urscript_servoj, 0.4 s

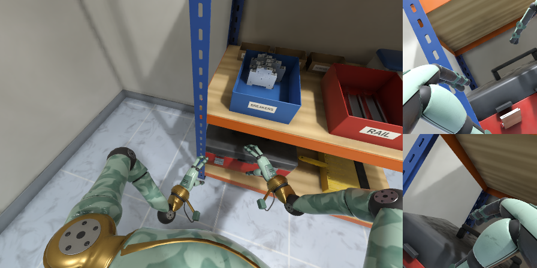R joints 96 26 22 103 -58 63 -1, 442 -51 320, 40 60 -69, 69 29 66, 81, tips 13 -10 103, 18 89 104, 3 90 105. L joints 65 32 37 117 -47 100 -31, 368 95 282, 69 -34 -64, -71 -11 -70, 81, tips 13 10 103, 18 -89 104, 3 -89 105. Torso joints 133. Camera 124 24 865, 56 19 -80, 32 -95 0
servoj([1.6678, 0.4471, 0.3808, 1.8016, -1.0074, 1.1081, -0.0251]) # right
rq_move(0) # right
set_thumb([0.013, -0.010, 0.103]) # right
set_index([0.018, 0.089, 0.104]) # right
set_middle([0.003, 0.090, 0.105]) # right
servoj([1.1424, 0.5583, 0.6377, 2.0356, -0.8276, 1.7539, -0.5495]) # left
rq_move(0) # left
set_thumb([0.013, 0.010, 0.103]) # left
set_index([0.018, -0.089, 0.104]) # left
set_middle([0.003, -0.089, 0.105]) # left
set_torso([0.133])

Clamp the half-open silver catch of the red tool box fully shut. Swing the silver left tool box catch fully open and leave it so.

servoj([1.6484, 0.3191, 0.3562, 1.6876, -0.9398, 1.0604, -0.2030]) # right
servoj([1.0480, 0.2370, 0.8408, 1.7324, -0.5389, 1.8779, -0.8538]) # left
